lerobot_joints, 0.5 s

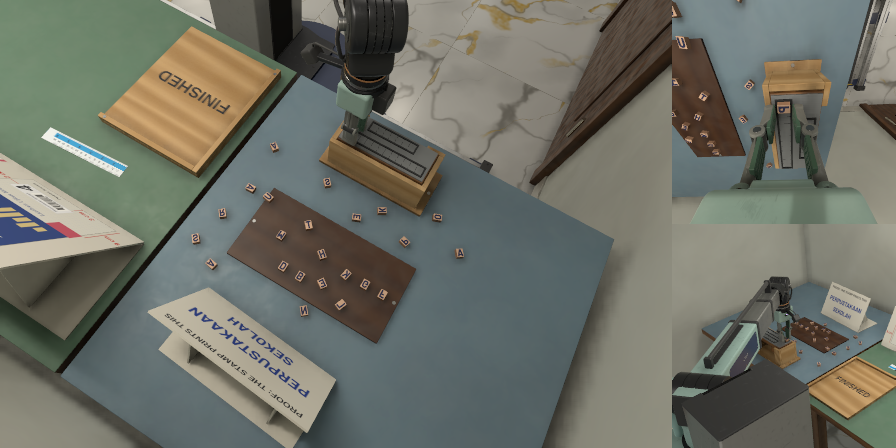R joints 54 88 147 86 0 -88 -54, 453 -564 108, 0 0 -100, 1 100 0, 22. Torso joints 644. Camera 603 -979 743, -13 36 -92, 86 50 7
{"j1.pos": 54.5, "j2.pos": 88.5, "j3.pos": 147.0, "j4.pos": 85.8, "j5.pos": 0.0, "j6.pos": -88.4, "j7.pos": -53.8, "grip.pos": 23, "t1.pos": 643.9}

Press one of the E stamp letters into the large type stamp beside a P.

{"j1.pos": 54.4, "j2.pos": 89.8, "j3.pos": 152.2, "j4.pos": 91.3, "j5.pos": -0.1, "j6.pos": -89.8, "j7.pos": -51.7, "grip.pos": 27, "t1.pos": 643.9}
